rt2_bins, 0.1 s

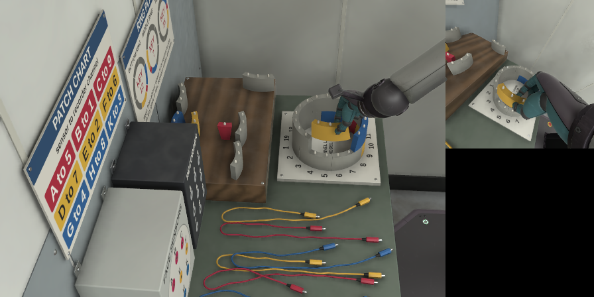R 433 72 99, 32 0 -95, 9 -100 3, 4, tips 15 32 124, 16 59 125, 7 45 63, -10 43 56, -22 42 51. Base. Camera 522 1101 1064, 13 -69 -71, -99 -12 -7

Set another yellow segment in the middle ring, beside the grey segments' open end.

0 128 128 127 128 128 128 255 128 128 128 128 128 128 128 128 128 128 128 128 128 128 128 128 128 128
